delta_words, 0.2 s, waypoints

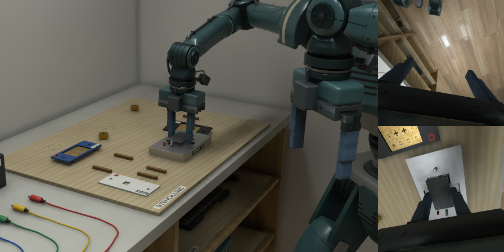R -9 519 1371, -2 100 2, 88 3 -48, 41. L 201 322 780, 0 100 0, 37 0 -93, 110. Base. Camera 567, 1 34 94, 100 -2 0

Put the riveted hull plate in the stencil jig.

R right 1 down 1 away 1 tipaway 4 tipleft 1 close 9 L right 0 B500500500
